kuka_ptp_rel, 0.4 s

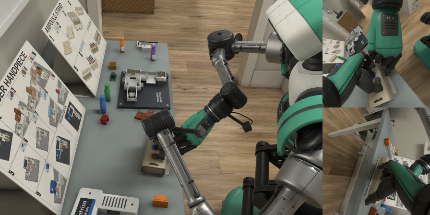R joints 95 20 -90 129 31 -81 14, 434 84 31, 60 -22 -77, 19 97 -14, 72, tips 15 -13 123, 16 105 124, 6 44 74, -10 40 66, -22 39 60. L joints 52 49 -28 120 85 -84 -33, 473 132 35, 1 -1 -100, -16 99 -1, 21, tips 16 -22 108, 16 -72 108, 6 -44 74, -10 -40 66, -22 -39 60. Torso joints 90. Base. Camera 346 774 723, 17 -76 -63, -96 -27 6

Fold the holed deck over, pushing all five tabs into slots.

R: PTP_REL {A1 -2.18, A2 -4.71, A3 4.02, A4 -1.68, A5 2.51, A6 -9.27, A7 12.85}
R: GRIP(72.4)
L: PTP_REL {A1 3.49, A2 0.10, A3 1.40, A4 1.17, A5 1.76, A6 -2.84, A7 4.36}
L: GRIP(35.2)
L: SET_thumb({thumb_x -0.1, thumb_y 0.4, thumb_z -2.1})
L: SET_index({index_x 0.1, index_y -0.2, index_z -2.3})
